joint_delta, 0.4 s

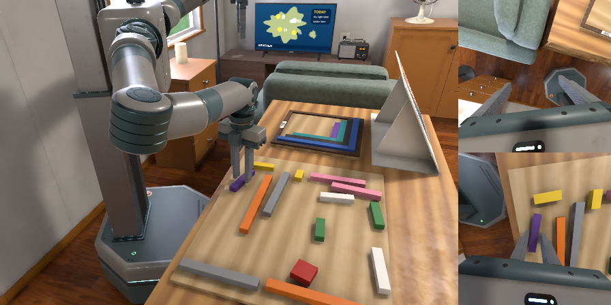R joints 70 83 -86 140 -104 82 6, 354 -398 35, 0 0 -100, 78 -63 0, 30. L joints 106 68 -78 125 111 -108 62, 433 359 293, 0 0 -100, 0 -100 0, 128. Torso joints 582. Base. Camera 276 -1203 595, 5 86 -51, 100 -7 -3

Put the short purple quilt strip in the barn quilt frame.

R492497496499488495504500 B500500500
